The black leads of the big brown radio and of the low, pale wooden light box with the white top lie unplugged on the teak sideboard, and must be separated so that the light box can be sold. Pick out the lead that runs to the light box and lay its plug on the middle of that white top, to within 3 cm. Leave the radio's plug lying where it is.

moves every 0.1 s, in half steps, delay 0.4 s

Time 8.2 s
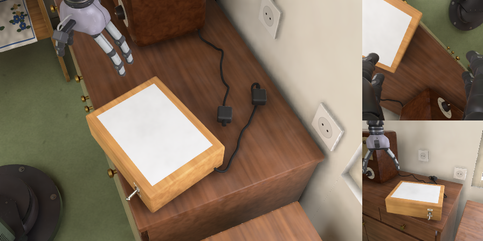C555 R452666408500600500408500539126t518426647i518574647m482574647r482426647e428605413

hold
R514500499500512500500t500506500i500494500m500494500r500506500
R535500500500530500500t500512500i500489500m500489500r500511500
R561500498500550500500t500511500i500489500m500489500r500511500
R579500499500566500500t500509499i500490499m500490499r500510499
R588500498500574500500t500506500i500489500m500489500r500511500
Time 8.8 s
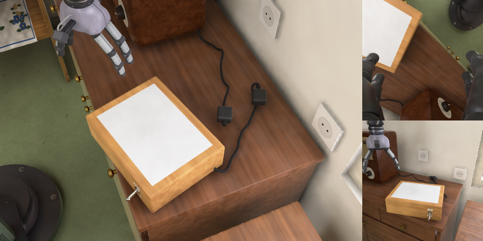C555 R452666408500600500408500539126t518426647i518574647m482574647r482426647e428605413

R588500498500576500500t500505500i500489500m500489500r500511500
R588500498500576500500t500505500i500488500m500488500r500512500
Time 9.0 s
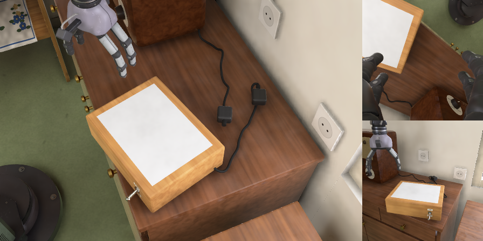C555 R456666408500600500413500549119t518433647i518567647m482567647r482433647e431605413

R588500498500574500500t500507500i500489500m500489500r500511500
R591500498500574500500t500508500i500489500m500489500r500511500
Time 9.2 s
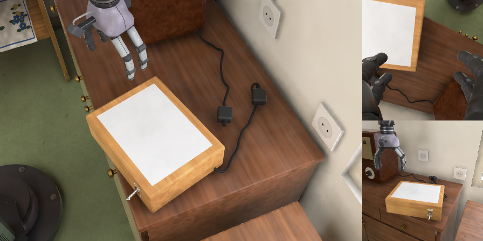C555 R467666408500600500432500574102t518441647i518559647m482559647r482441647e440605413

R591500498500576497500t500508500i500495500m500495500r500505500
R586500500500576497500t500509500i500495500m500495500r500505500
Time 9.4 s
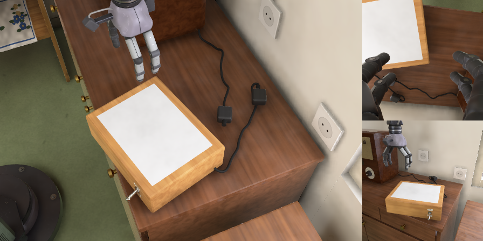C555 R476666408499600500456500590092t518444647i518552647m482552647r482448647e449605412

R588500498500576500500t500509500
R589500497500576500500t500502500i500492499m500492499r500508499
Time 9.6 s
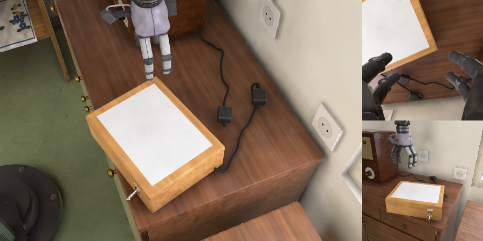C555 R486666408499600500483500599081t518448647i518545647m482545647r482455647e459605412

R589500497500576500500t500517497i500470493m500470493r500530493
R586500497500576500500t500502500i500498500m500498500r500502500
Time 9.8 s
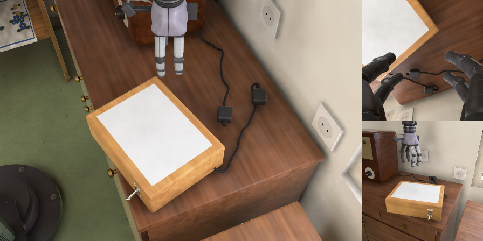C555 R493666408500600500504500600073t518452647i518541647m482541647r482459647e469605412

R589500500501578499500t500500501i500508501m500508501r500492501
R588500498500574497500t500494501
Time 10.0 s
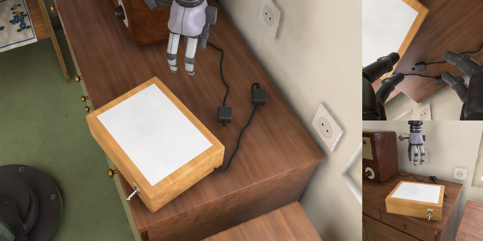C555 R506666408500600500539500592064t518459647i518539647m482539647r482461647e478605412

R588500498499574499500
R582500499500572500500
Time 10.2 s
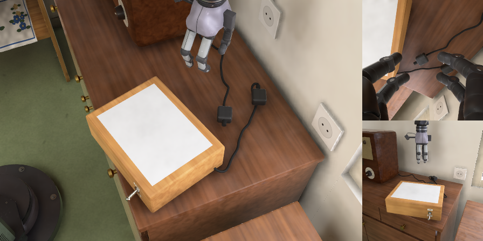C555 R515666408499600500564501577041t518467646i518524644m482524644r482476644e488605411

R574500499500564500500
R559500500500552500500
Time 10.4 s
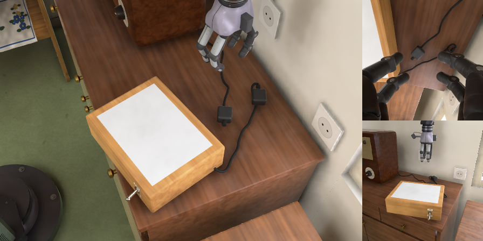C555 R525666408500600500583500555054t518463647i518533646m482533646r482467646e498605411

R544500499501538499500
R524500500501522499500
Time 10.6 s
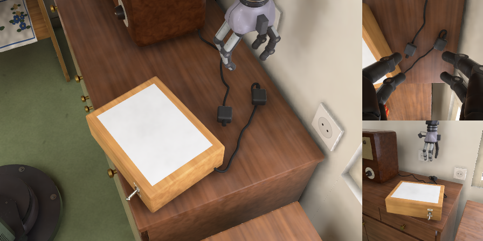C555 R535666407500600500595500530059t518462647i518537646m482537646r482463646e508605411

R508500500
hold
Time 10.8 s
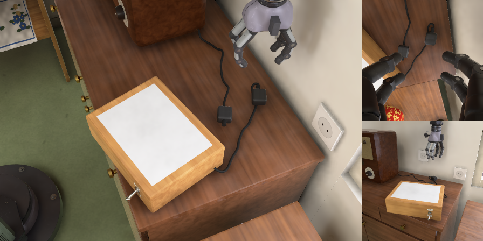C555 R541666407500600500599501513060t518462647i518537646m482537646r482463646e516605410

hold
hold
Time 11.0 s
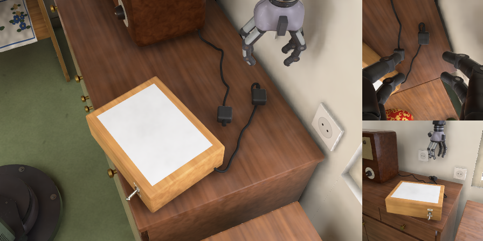C555 R546666407500600500600500495060t518462647i518538646m482537646r482463646e521605410

R500508500e501508501
R500520500e501520501
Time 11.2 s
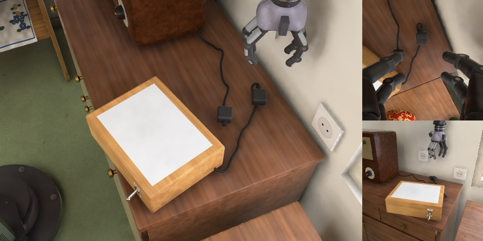C555 R547666407500600500600500493060t518462647i518538646m482537646r482463646e522605410

R500532500e501532501
R500542500e501538501
R500552500e501544501
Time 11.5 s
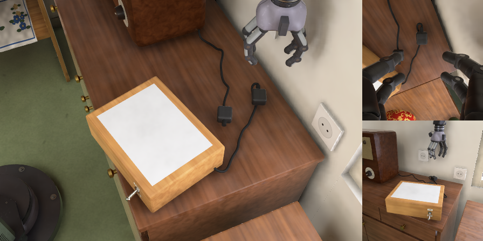C555 R547667407500600500600500494060t518462647i518538646m482537646r482463646e522605410

R500558500e501544501
R500558500e501544501
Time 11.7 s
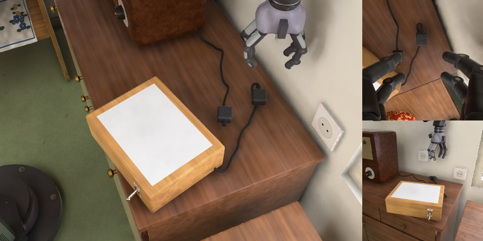C555 R547668407500600500600500494060t518462647i518538646m482537646r482463646e522607410

R500556500e501544501
R500558500e501544501
